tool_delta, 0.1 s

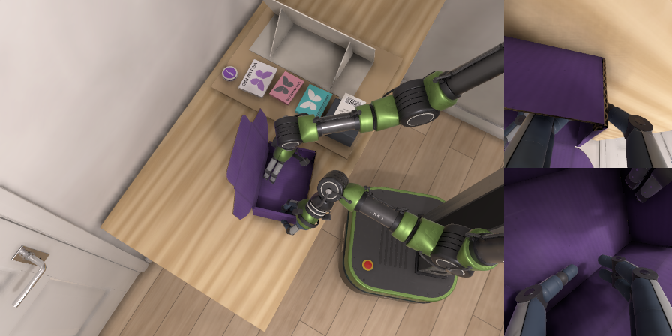R 66 1313 443, -29 85 -44, -46 -52 -72, 30, tips 0 -24 145, 12 23 147, -12 23 147. L 100 1308 297, -49 86 12, -14 6 -99, 3, tips 0 14 144, 12 -6 142, -12 -8 144. Base. Camera 2144, 0 94 33, 100 0 0

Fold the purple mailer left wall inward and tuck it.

R504497509499500501516t500484503i500500500m500500500 L500499501501500500497t500473485i500509496m500520490 B501497502
